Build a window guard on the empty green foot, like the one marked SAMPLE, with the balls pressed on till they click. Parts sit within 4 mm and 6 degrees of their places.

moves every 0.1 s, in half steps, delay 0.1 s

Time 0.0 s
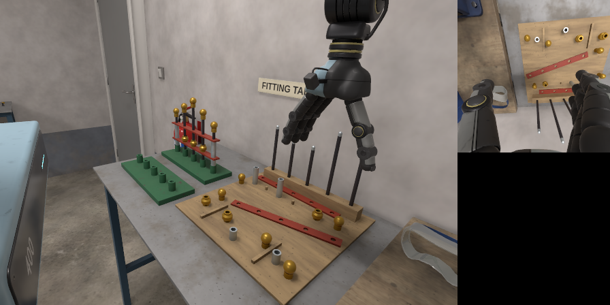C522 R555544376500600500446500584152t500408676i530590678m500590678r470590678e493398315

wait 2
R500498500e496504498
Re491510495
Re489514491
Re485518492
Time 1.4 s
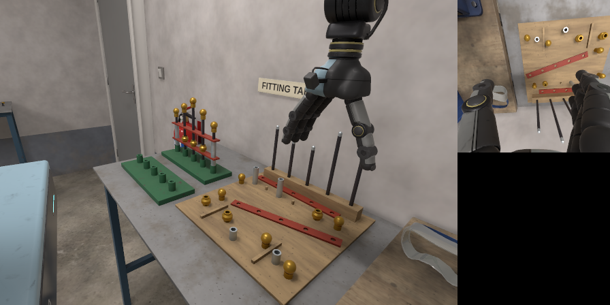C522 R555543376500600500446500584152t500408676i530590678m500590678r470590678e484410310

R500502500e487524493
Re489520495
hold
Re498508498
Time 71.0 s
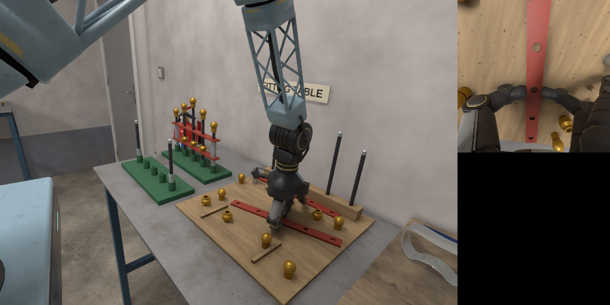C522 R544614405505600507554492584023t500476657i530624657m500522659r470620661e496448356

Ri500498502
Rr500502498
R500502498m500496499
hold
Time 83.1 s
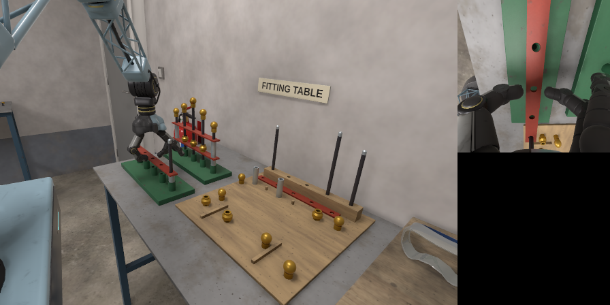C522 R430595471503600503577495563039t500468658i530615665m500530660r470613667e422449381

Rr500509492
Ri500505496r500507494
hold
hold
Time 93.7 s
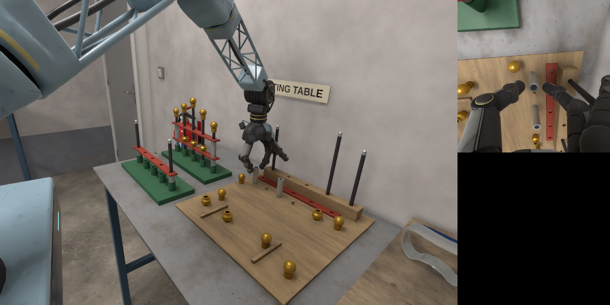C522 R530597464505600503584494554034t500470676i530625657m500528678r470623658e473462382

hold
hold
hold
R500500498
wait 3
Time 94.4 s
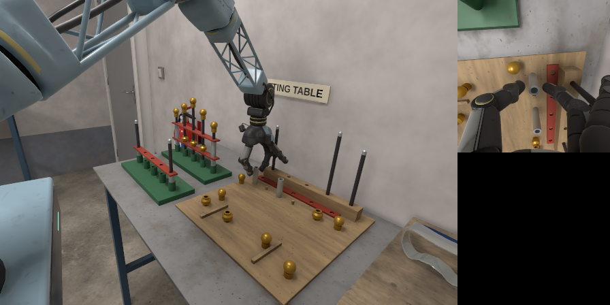C522 R530599464505600504584494554034t500470676i530625657m500528678r470623658e473463383

Rt500504500m500497500
Rt500506500m500495500
hold
Rt500506500m500495500
Rt500506500m500495500
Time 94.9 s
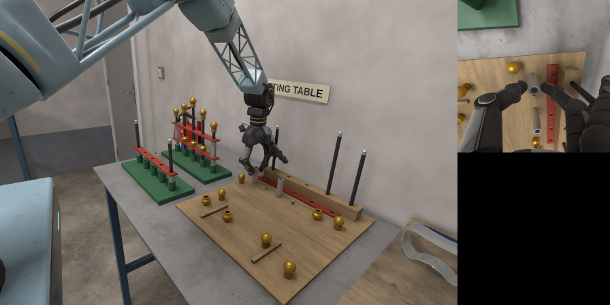C522 R530599464505600504584494554024t500476676i530625657m500523678r470623658e473463383

Rt500506500m500495500
Rt500502500m500495500
Rt500502499i500499501m500496499r500501499
Rt500505498i500495504m500492497r500499501
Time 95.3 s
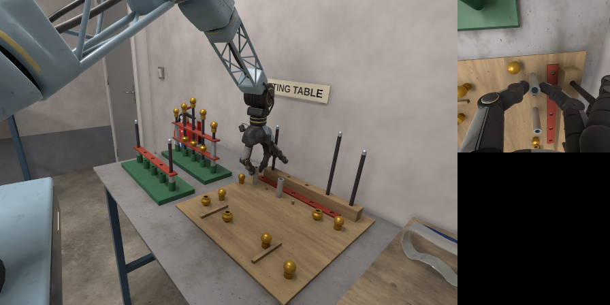C522 R530598464505600504584494554017t500479677i530625657m500520679r470623658e473463383

Rt500508496i500493506m500489495r500494505
Rt500508497i500492506r500491507
Rt500509497i500492506m500489496r500491507
Ri500492506r500492506
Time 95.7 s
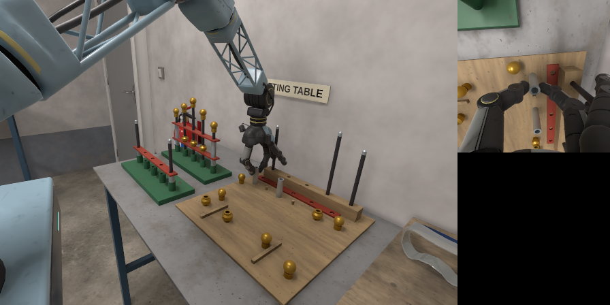C522 R530599464505600503584494554015t500480676i530617663m500519678r470616664e473464383

Ri500492505r500492505
Ri500492505m500488496r500493504
R500494500i500492505r500494504
R500476500i500492505r500493504
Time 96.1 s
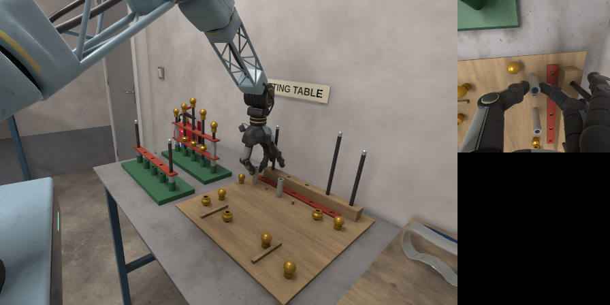C522 R530599464505600503584494554015t500481676i530607670m500519678r470606671e473464383

R500452500i500492505
R500422500i500493503r500497501
R500400500i500496502r500497501
R500386500
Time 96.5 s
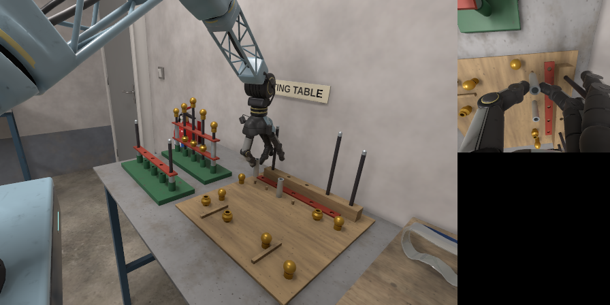C522 R530585464505600504584494554015t500481676i530597675m500519678r470600674e471456379

R500384498i500498501r500496502
R500384500
R498384500
R492384497r500498501
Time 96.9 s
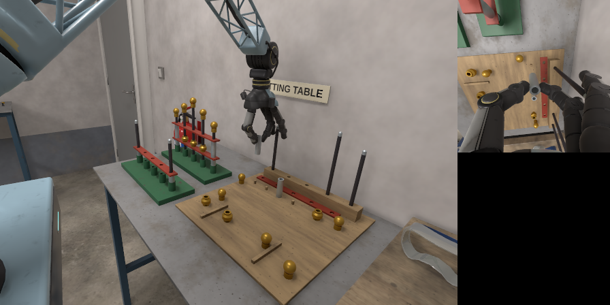C522 R530561464505600504584494554015t500481676i530595676m500519678r470596676e468447372

R479392492
R450414485
R419442479
R396472471e432446465
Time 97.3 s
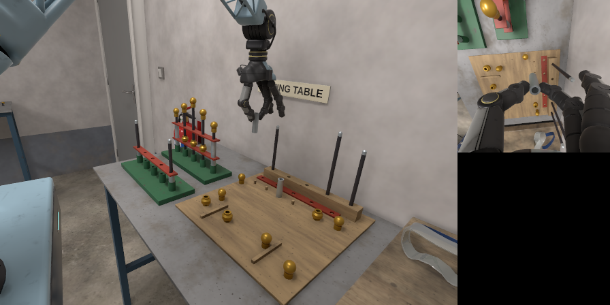C522 R524545462505600504584494554015t500481676i530595676m500519678r470595676e464439367

R390490470e430452467
R388500468498500500500e438456464
R390500468
R388498468
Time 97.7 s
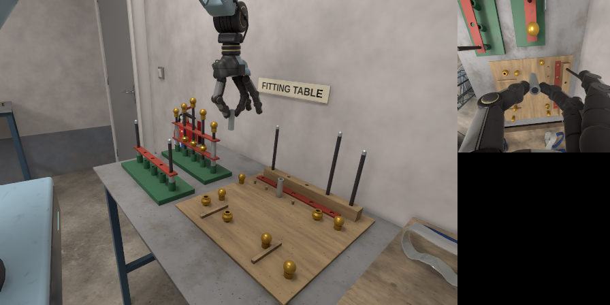C522 R501543456505600504584493554015t500481676i530595676m500519678r470595676e451429359

R388498468
R388498470
R390498470
R389498478
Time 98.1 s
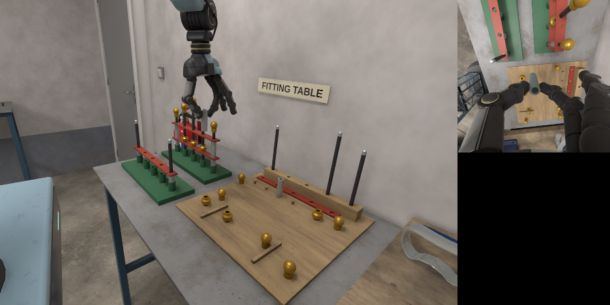C522 R479543449505600504584493554015t500481676i530595676m500519678r470595676e441422351

R386498490
R391498516
R398498543
R409500566
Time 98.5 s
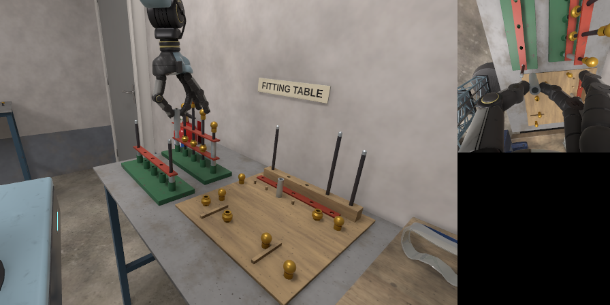C522 R457542449505600504584493554015t500481676i530595676m500519678r470595676e432418347

R416502577
R420500583500500500500
R420498583
R420498583
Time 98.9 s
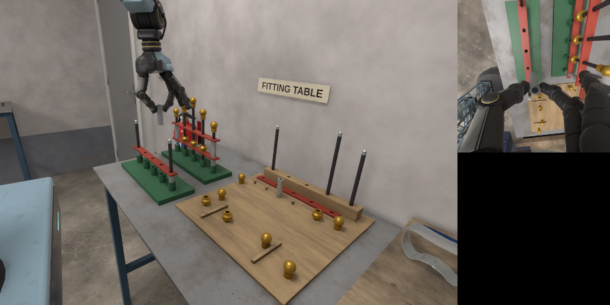C522 R439542465506600503584494554015t500481676i530595676m500519678r470595676e426425357

R420498583e462552556
R420500583
R420500581
R424502579
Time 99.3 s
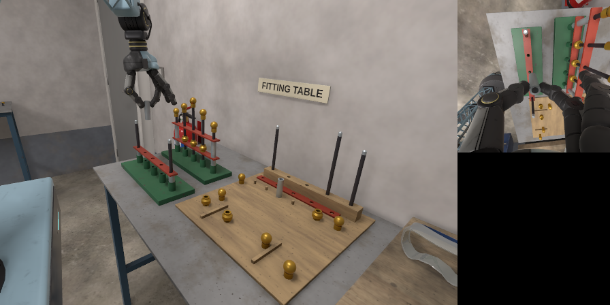C522 R423542482506600503584494554015t500481676i530595676m500519678r470595676e419436369

R432504574
R446512556
R464518536
R485512514
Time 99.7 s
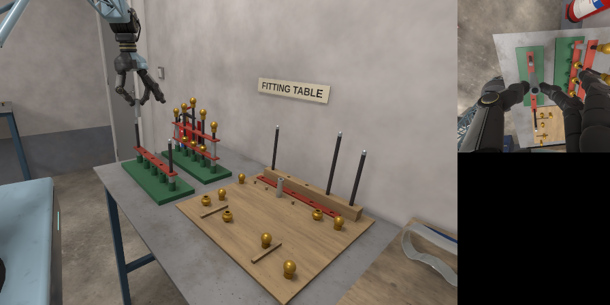C522 R409545496506600503584494554015t500481676i530595676m500519678r470595676e412451381

hold
hold
R502498500
hold
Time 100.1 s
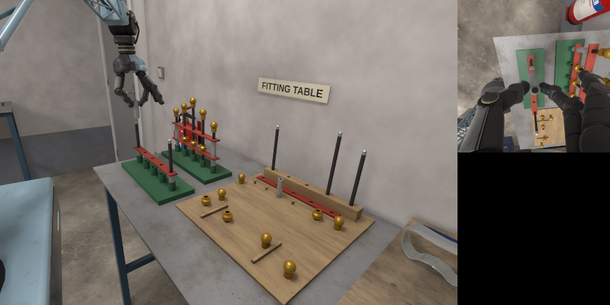C522 R409545497506600503584494554015t500481676i530595676m500519678r470595676e412452382

hold
hold
hold
hold
R493504507
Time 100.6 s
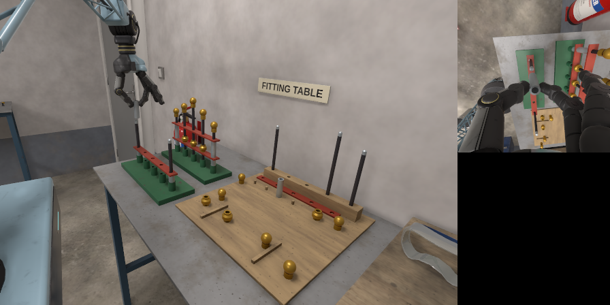C522 R409545497505600503584494554015t500481676i530595676m500519678r470595676e412452382

R486510516
R486514516
R491516509
R498514502
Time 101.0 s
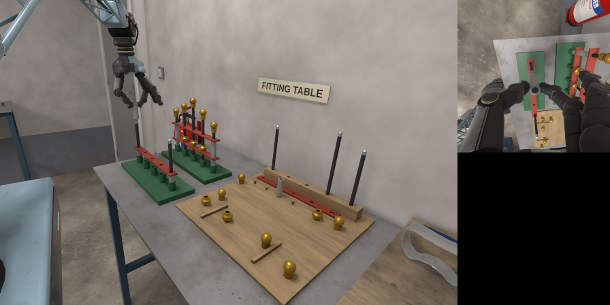C522 R407548500506600503584494554015t500481676i530595676m500519678r470595676e411455384

R500514500
R500524500
R500536498
R500548498
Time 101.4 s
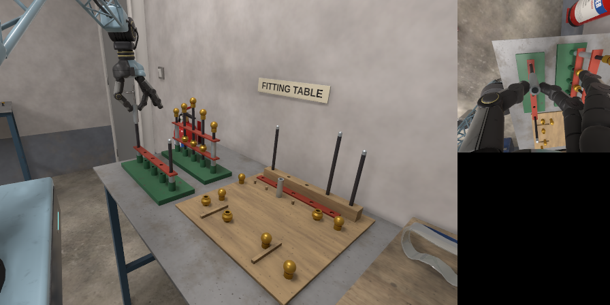C522 R407551500506600503584494554015t500481676i530595676m500519678r470595676e411456385

R500556498
R500558500
R500558500
R500560498
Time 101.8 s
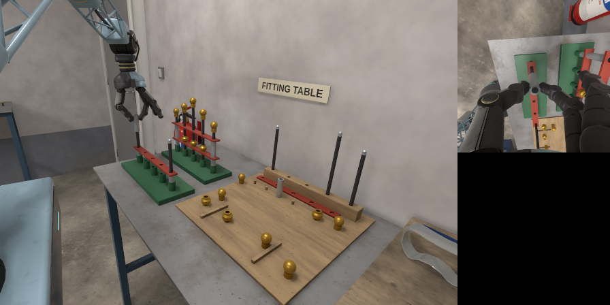C522 R406562500506600503584494554015t500481676i530595676m500519678r470595676e411460387

R500560498
R500550498
R500542500
R502532500
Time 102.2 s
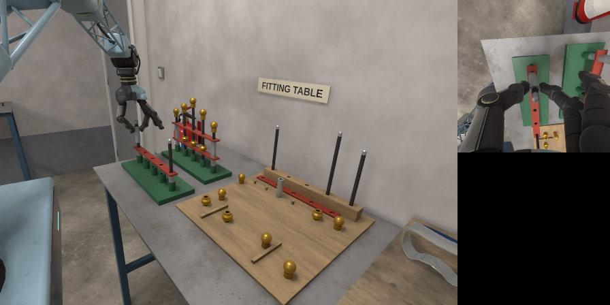C522 R406574500506600503584494554015t500481676i530595676m500519678r470595676e410464389

R500522500
R500508498
hold
hold
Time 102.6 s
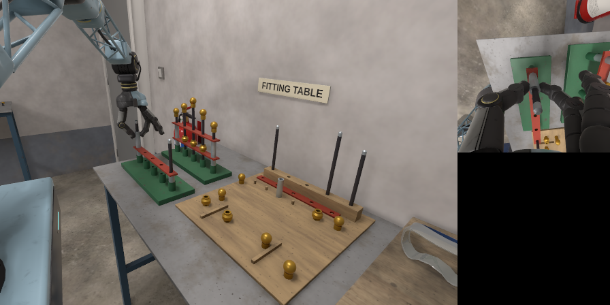C522 R406579500506600503584494554015t500481676i530595676m500519678r470595676e410466390

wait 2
Rt500503499m500493498
R502502500t500501500m500499500
Rt500499500m500501500
hold
Rt500499500m500501500
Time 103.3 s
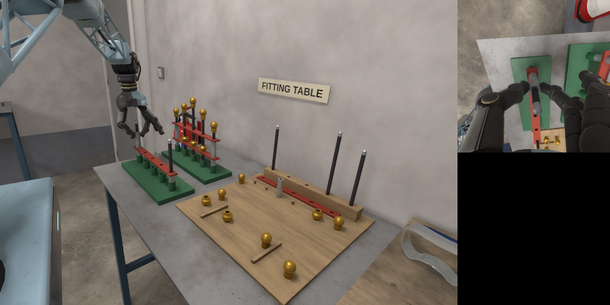C522 R406579500506600503584494554017t500480676i530595676m500520678r470595676e410466390

Rt500498500
Rt500494500i500502499m500505500r500502499
Rt500491500i500515492m500507500r500515491
Ri500522487r500518489
Ri500521486m500503500r500519488
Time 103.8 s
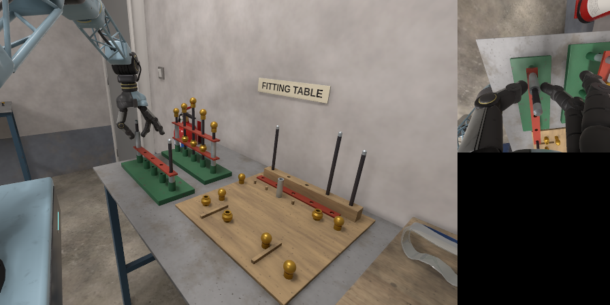C522 R407579500506600503584494554027t500475676i530600674m500525678r470599674e410466391

Ri500513490r500516489
Ri500509493
Rr500506495
Ri500503497r500503497
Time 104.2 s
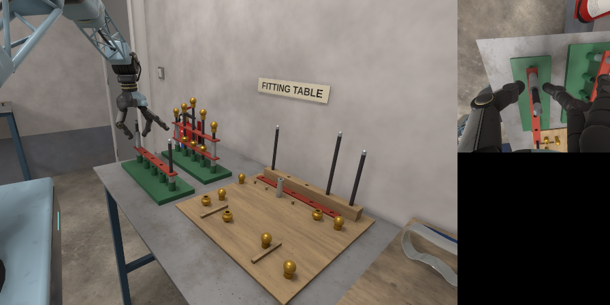C522 R406579500506600503584494554034t500470676i530621660m500528678r470621660e410466391

hold
Ri500501499
Rr500501499
R500496498
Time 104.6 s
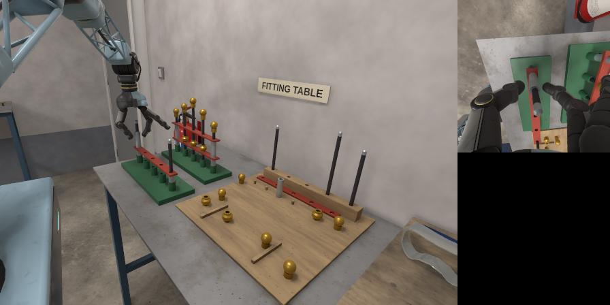C522 R406579500506600503584494554034t500470676i530625657m500528678r470624657e410466391

R503480494
R511458487
R529438469
R547434449500502500500
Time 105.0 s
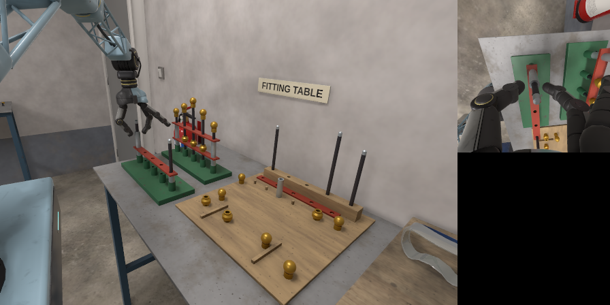C522 R409572497506600503584493554034t500470676i530625657m500528678r470624657e411460387

R561440431
R568450422
R572462418498502500500
R574468418
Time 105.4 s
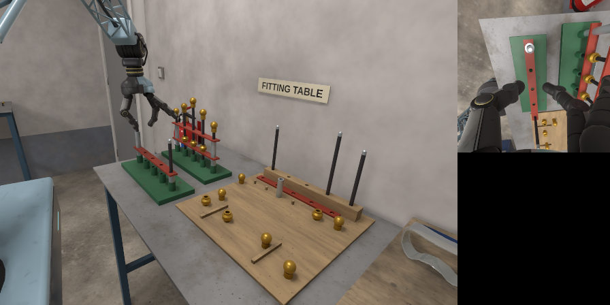C522 R422562482505600504585493553034t500470676i530625657m500528678r470624657e417443375

R575474415
R575478415e524442441
R578482417498502500500
R580482419
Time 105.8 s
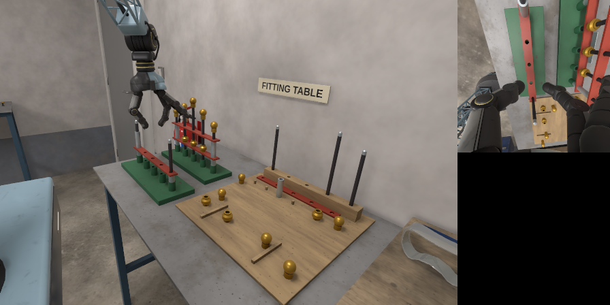C522 R437557465505600504585494552034t500470676i530625657m500528678r470624657e423430363

R584482425498502498500
R591480428500502498500
R592482436
R596482439498502500500
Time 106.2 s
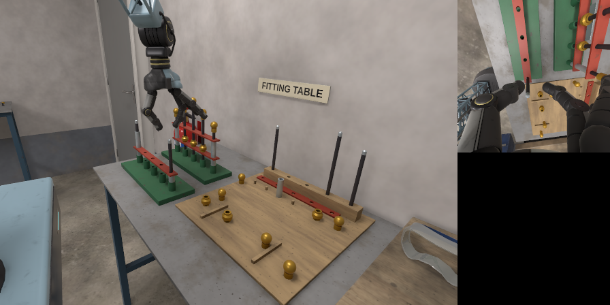C522 R455554451506600504586493551034t500470676i530625657m500528678r470624657e431422352

R601482449498504500500
R604480455
R607480464
R609482470
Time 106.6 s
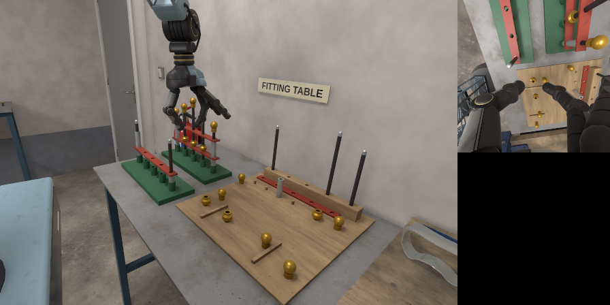C522 R476550441505600503587494550034t500470676i530625657m500528678r470624657e439419347

R612484478500502500500
R613482486
R614482492
R614484498498502498500
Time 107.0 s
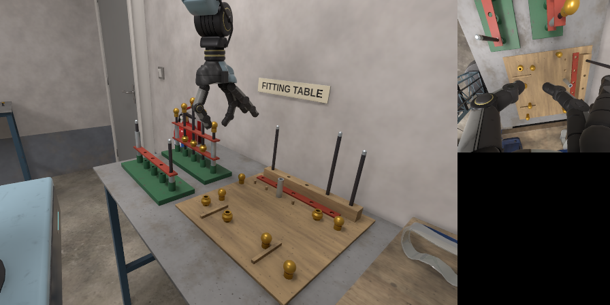C522 R498546438505600503587494549034t500470676i530625657m500528678r470624657e448420347

R615488504
R613494506500504500500
R613508506
R611522506
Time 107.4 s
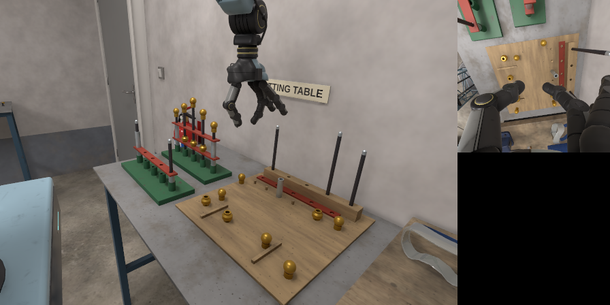C522 R518545438505600502588495547034t500470676i530625657m500528678r470624657e455423350

R605540505e552544539
R595558506502502498500
R579578504
R565592503
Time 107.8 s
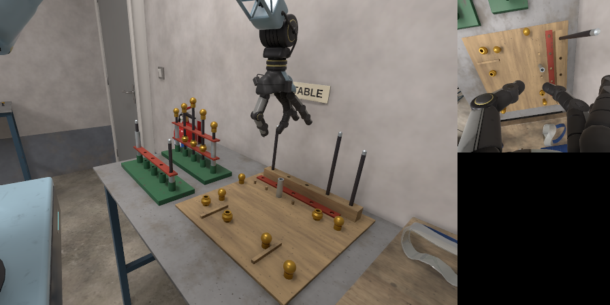C522 R539554440505600503588494547035t500470676i530625657m500528678r470624657e467432358

R546604501
R532608503
R520608502
R512600501
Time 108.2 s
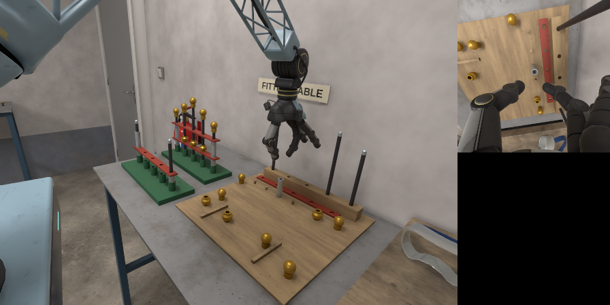C522 R548575440505600503588494547035t500470676i530625657m500528678r470624657e477444365

R506580499
R500556500
R498528500
hold
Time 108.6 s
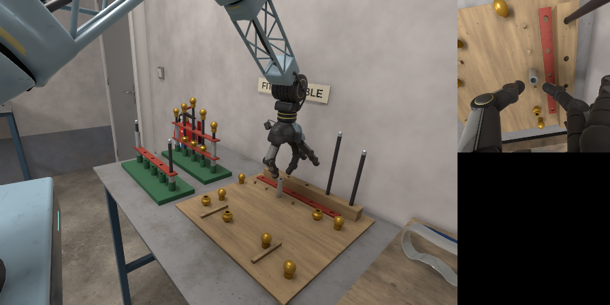C522 R550590440505600503588494547035t500470676i530625657m500528678r470624657e481452370

hold
hold
hold
R500518500
R500536502
